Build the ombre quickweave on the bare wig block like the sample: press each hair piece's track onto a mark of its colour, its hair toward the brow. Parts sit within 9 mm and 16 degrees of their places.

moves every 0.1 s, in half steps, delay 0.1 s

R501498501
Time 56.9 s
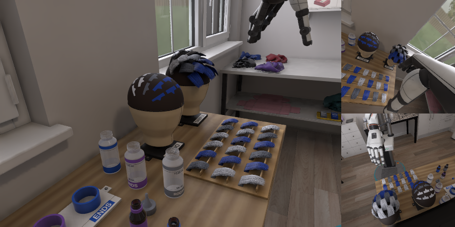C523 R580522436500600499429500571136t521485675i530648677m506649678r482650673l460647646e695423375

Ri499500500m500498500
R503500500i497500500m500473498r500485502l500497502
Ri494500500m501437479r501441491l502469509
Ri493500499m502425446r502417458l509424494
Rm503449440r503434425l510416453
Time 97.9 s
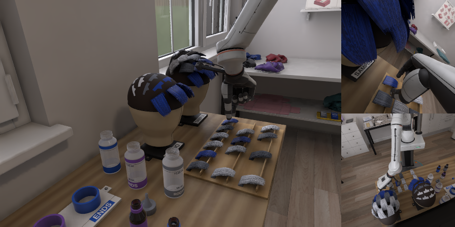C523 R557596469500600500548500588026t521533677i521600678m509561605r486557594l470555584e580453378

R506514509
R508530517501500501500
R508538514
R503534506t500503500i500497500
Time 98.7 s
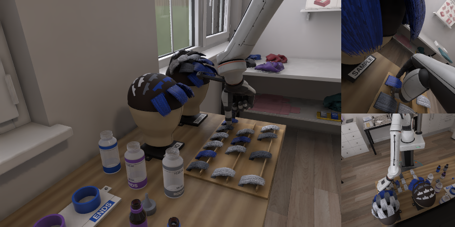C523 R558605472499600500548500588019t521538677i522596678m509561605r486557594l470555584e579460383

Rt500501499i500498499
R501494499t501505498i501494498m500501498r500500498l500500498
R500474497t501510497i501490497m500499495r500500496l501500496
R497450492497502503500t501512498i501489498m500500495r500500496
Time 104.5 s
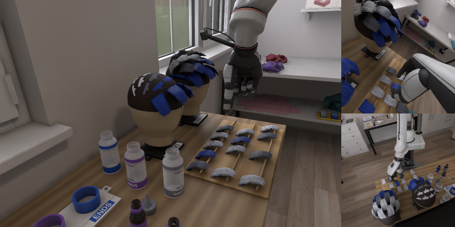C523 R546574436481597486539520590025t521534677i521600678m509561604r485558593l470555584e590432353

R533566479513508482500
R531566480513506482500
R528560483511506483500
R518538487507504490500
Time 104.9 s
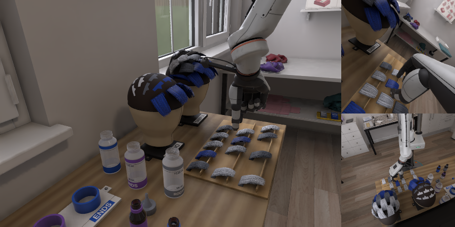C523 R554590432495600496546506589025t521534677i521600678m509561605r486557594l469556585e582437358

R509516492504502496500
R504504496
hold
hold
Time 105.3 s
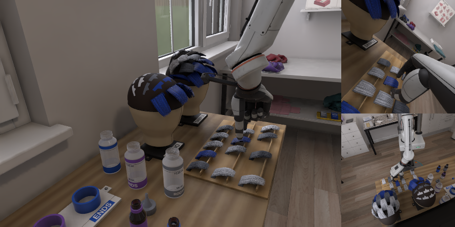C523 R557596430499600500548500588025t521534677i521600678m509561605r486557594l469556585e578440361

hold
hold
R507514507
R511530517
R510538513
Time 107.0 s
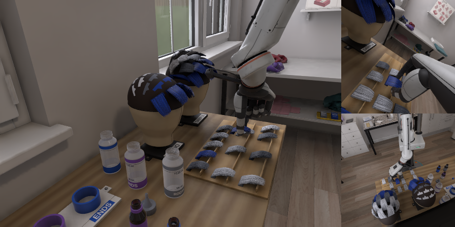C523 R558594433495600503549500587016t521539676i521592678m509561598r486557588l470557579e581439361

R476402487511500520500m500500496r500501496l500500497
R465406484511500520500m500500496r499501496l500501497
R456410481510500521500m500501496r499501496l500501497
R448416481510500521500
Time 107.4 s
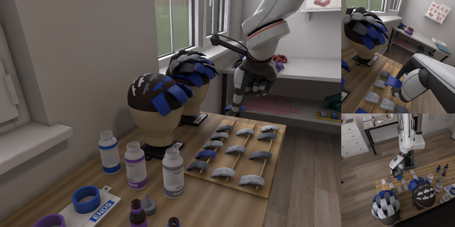C523 R551570430479597513549499587016t521539676i522593678m509561592r486558582l469559575e593428345

R442422481510498521500m500502498r500502498l500501498
R435426480510498521500
R431432479510500518500
R425438479506500514500
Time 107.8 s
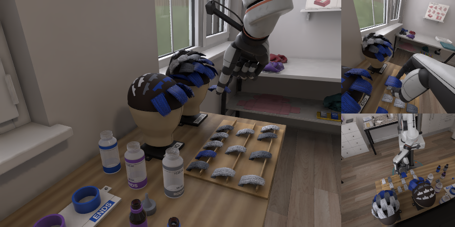C523 R539555427466592519549500587017t521539676i522593678m509563590r486560580l469560572e601424332

R418444480504498510500
R412450483
R410462483
R419486490
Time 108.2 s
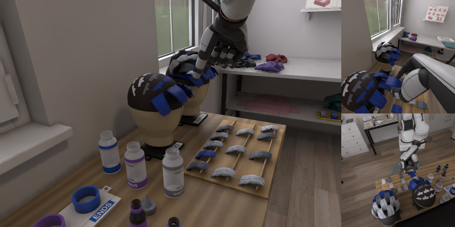C523 R521542422459588524549499587017t521539676i522593678m509563590r486560580l469560572e601424329

R435510497
R463516503
R487510504
hold
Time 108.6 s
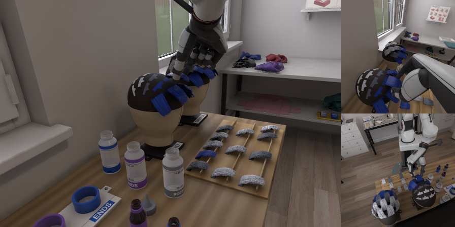C523 R506543421460589523549499587017t521539676i522593678m509563590r486560580l469560572e592426333

hold
hold
hold
hold
R496500504497502497500
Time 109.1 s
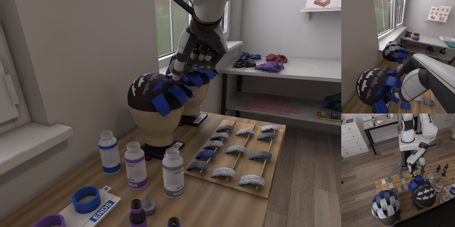C523 R506543421459588523548500588017t521539676i522593678m509563590r486560580l469560572e591426333

R490500507494502494500
R491502506
R497504503
R499506501
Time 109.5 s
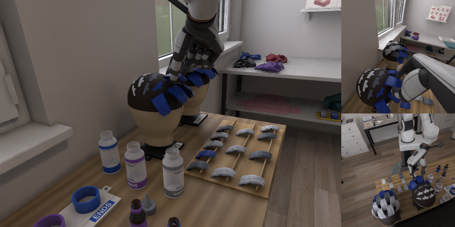C523 R505543422462590521549501587017t521539676i522593678m509563590r486560580l469560572e589427334

R499504501
R499504501
R500504500
R500504500
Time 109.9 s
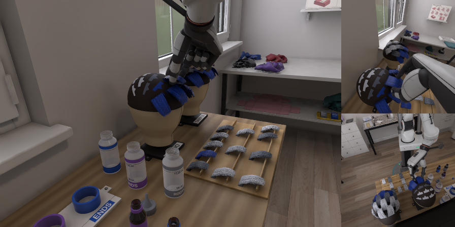C523 R504545423462590521549501587017t521539676i522593678m509563590r486560580l469560572e588427335

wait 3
R503500500t501510498i501491498r500501500
R503498500t500503499i500497499
Rt500499500i500501500r500499500
R504494499t500499500i500501500r500499500
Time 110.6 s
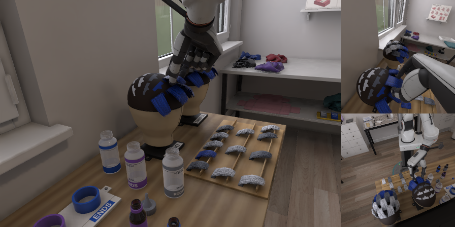C523 R504545423461590521549501587018t521539676i521593678m509563590r486561580l469560572e588427335

R516472493499500499500t500499500i500502500
R530454485497500497500t500499500
R547470473497500494500i500502500m500499502r500500502l500499502
R558506465494500491500t500498500i500503500m500499508r500499503
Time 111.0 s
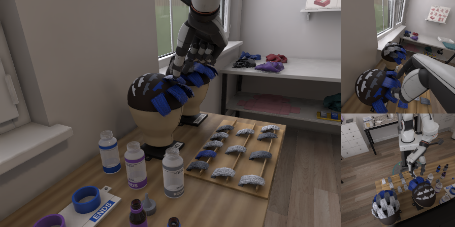C523 R508539420463591520549501587021t521537676i521595678m509563590r486560580l469560572e593426332

R550550468494500489500t500497500i500504500m500499508r500498508l501497507
R535584476493498487500m500500506l502496506
R526604483493498487500m500500503l501498507
R520604486493500487500m500500503r499500503l500500505
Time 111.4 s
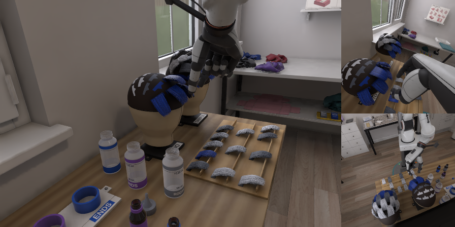C523 R518552414470594516548501588025t521534676i521600678m509562598r486557588l470555580e594425331

R517602486493500487500m499500503r499500503l500500503
R514602489494500489500m499500503r500500503l501500502
R513602490494500489500m500500503r500500503l501500501
R513602490494498489500m500500503r500500503
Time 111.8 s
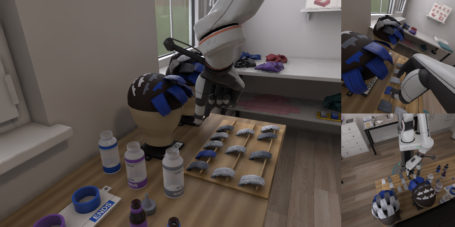C523 R522573411478597512548500587026t521534676i521600678m509562601r486557591l470555584e580431339

R511592492494498491500m500500503
R507574493496500493500
R504544496
R503518497499500499500
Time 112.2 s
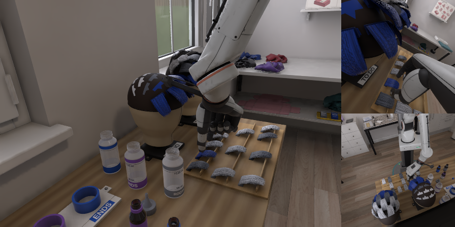C523 R524595409486599507548500588025t521534676i521600678m509561605r486557594l470556584e566441347

R503502500
R503500500
hold
hold
hold
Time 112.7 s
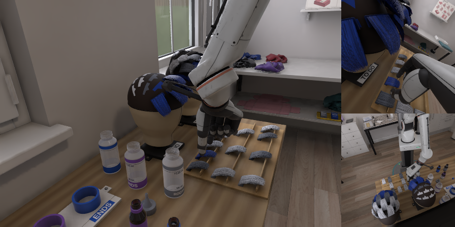C523 R524596409486599507548500588025t521534676i521600678m509561605r486557594l470556584e565442348

R508514509
R513530518
R510536516501502501500
R504534507t501502500i500497500
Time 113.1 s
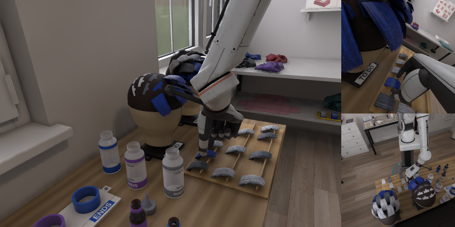C523 R525600412487599507548501588025t521534676i522600678m509561605r486557594l470556584e563445351

R503524500t501507500i500492500
R503510500t500501500i500498500
Rt500505499i500494498m500500499r500500498l500500499
Rt499500500i500497499m500501501r500499500l501500500
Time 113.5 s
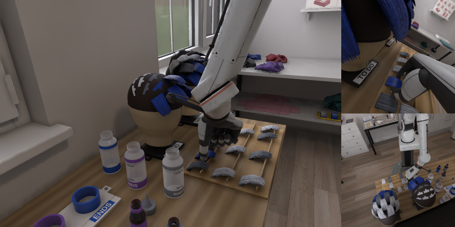C523 R526605412486599507549500587020t522537676i522596678m509561605r486557594l470556584e560448353

R501500499t500505499i500493499m500500498r500500498l500500499
R501496499t501511498i501489498m500500495r500500496l501500496
R503474497t501513497i501488497
R506446494504500501500m500500495r500500496l501501496
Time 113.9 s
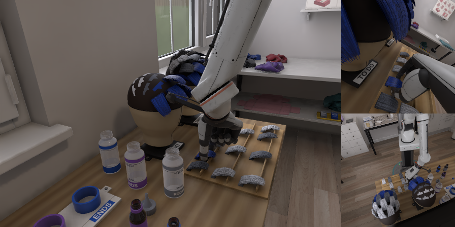C523 R526604412486599508549500587017t521539676i522593677m509562601r486557590l470556581e560448353

R509422486513504501500i501488497m500500496r500501496l501501496
R511408477520506500500i502488497m500500496r500501496
R504406470523506500500m500500496r500501496l500501497
R494404466525508500500m500500496r500501496l500501497
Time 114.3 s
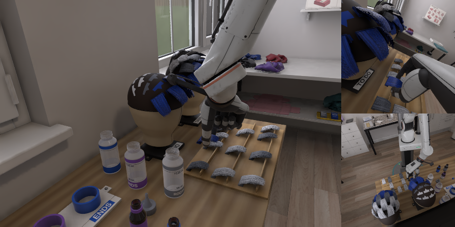C523 R527587409486597519551491586017t521539676i522593677m509562596r486557585l470557577e568439345

R485406465525508500500m500500496r499501496l500501497
R477410466525508500500m500501496r499501497l500501497
R472412466524508501500
R463414466524508501500m500502498r500502499l500501499
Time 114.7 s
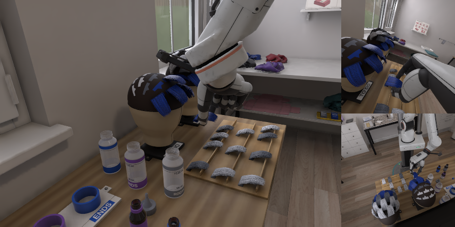C523 R523566403487592538556475579017t521539676i522593677m509563590r486558581l469559573e574433333

R453416467525508500500
R446420472525508500500
R436428479524508501500r499502499
R428440490524508501500
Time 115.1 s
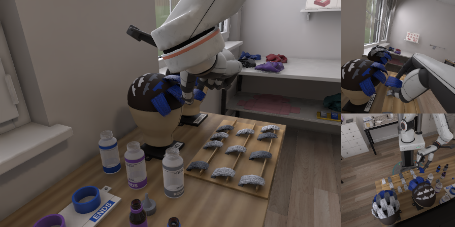C523 R515549397488584553560463571018t521539676i522593677m509564589r486560580l469559572e574432326

R426468514525508500500
R429496534525506500500
R448524547521504501500
R472536545517504503500
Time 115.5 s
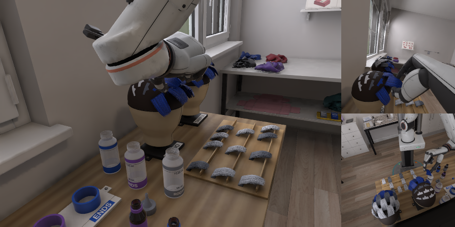C523 R499541400492574567564452560018t521539676i522593677m509564589r485561579l469559572e561440326

R490530532511502503500
R499514516
R501502504
R503500500
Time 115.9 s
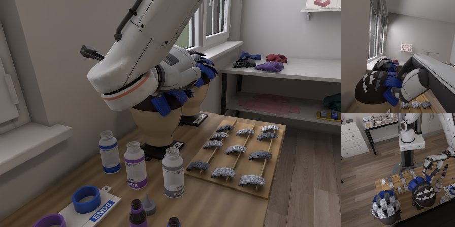C523 R495547407493568573565448555018t521539676i522593677m509564589r485561579l469559572e552448329

hold
hold
hold
R499500507496502496500
R494502514493506493500
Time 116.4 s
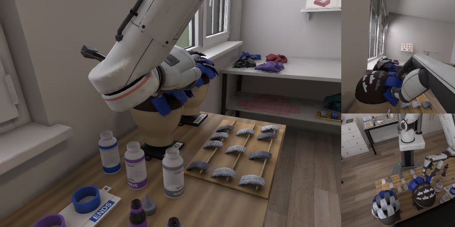C523 R495547407493568573565448555018t521539676i522593677m509564589r485561579l469559572e552448329

R496504513494506494500
R500504508
R503502506
R503504506
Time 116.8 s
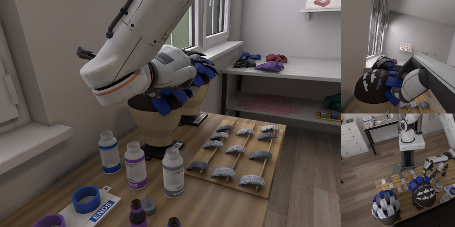C523 R494548409498571571565447555018t521539676i522593677m509564589r485561579l469559572e550450331

R501504504
R501504504
hold
hold
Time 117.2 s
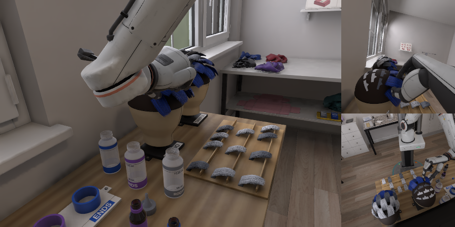C523 R493549410498571571565447555018t521539676i522593677m509564589r485561579l469559572e550450331

hold
R503500503t501506499i501494499
R503500500t500501500i500499500
R503498500t500499500i500501500
R503496497t500499500i500501500
R507480482499500501500
R516464465496498501500
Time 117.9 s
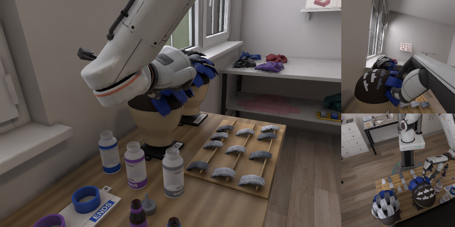C523 R493549410498571571565447555020t521537676i522595678m509564589r485561579l469559572e550450331

R541466462490496501500m500499502r500499501l500499501
R568484475486494500500t500497500i500503500m500499508r501497504l501498505
R583512504480494500500i500504500m500497510r500499504l501498504
R586536530477494500500t500497500i500504500m500500507r500498509l501498507
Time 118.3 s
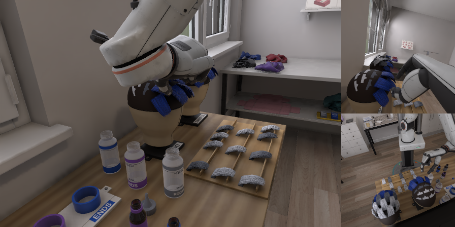C523 R504544403494576565563453562022t521536676i522597678m509563594r486559582l469558575e560440328

R579548545479494499500m499501505r500499506l500499505
R573552551480496500500m499501505r500500505l500500504
R571556557480496500500m500500503r500500503l501500502
R566556561480494500500m500500503r500500503l501500502
